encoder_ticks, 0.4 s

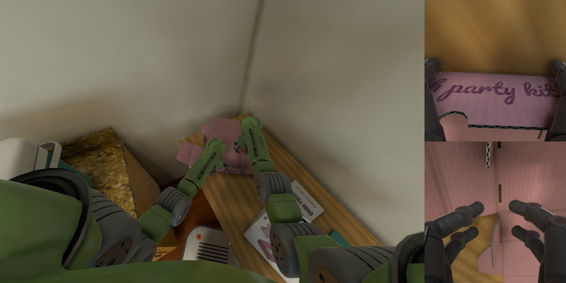R joints -11 18 40 33 32 -105 -46, 613 -100 70, 8 0 -100, 0 100 0, 29, tips 18 -21 145, 18 25 147, -18 29 146, -18 -31 146. L joints -20 -9 54 44 34 -107 -34, 482 56 13, 2 0 -100, -4 100 0, 126, tips 19 74 146, 18 -75 146, -18 -75 146, -18 76 146. Torso joints 779. Base. Camera 102 12 817, 59 10 -80, 16 -99 0
1924,2258,2506,2419,2411,857,1526,29,18,-21,145,18,25,147,-18,29,146,-18,-31,146,1826,1944,2663,2551,2432,833,1657,126,19,74,146,18,-75,146,-18,-75,146,-18,76,146,779,0,0,2048

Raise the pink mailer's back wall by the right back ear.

1934,2475,2317,2306,2360,972,1467,34,18,-25,146,18,26,146,-18,26,147,-18,-25,146,1829,1961,2647,2533,2433,838,1653,126,19,74,146,18,-74,146,-18,-71,148,-18,69,149,778,0,0,2048
